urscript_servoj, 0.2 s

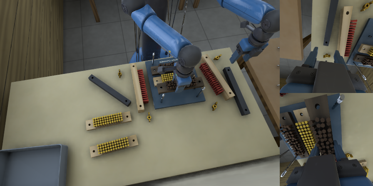R joints -28 11 85 0 -96 -62, 461 -17 99, 1 0 -100, 100 0 1, 47. L joints 14 -5 110 0 -105 -15, 393 296 132, 1 0 -100, 0 -100 0, 56. Torso joints 809. Base. Camera 757 -234 789, -38 5 -92, 17 99 -1
servoj([-0.4832, 0.1983, 1.4805, -0.0031, -1.6702, -1.0830]) # right
rq_move(128) # right
servoj([0.2512, -0.0885, 1.9216, 0.0013, -1.8256, -0.2553]) # left
rq_move(103) # left
set_torso([0.809])
set_base([0.000, 0.000, 0.0000])

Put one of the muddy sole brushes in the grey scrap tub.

servoj([-0.4825, 0.2094, 1.6024, -0.0023, -1.8072, -1.0838]) # right
rq_move(152) # right
servoj([0.2504, -0.0787, 1.9675, 0.0013, -1.8857, -0.2544]) # left
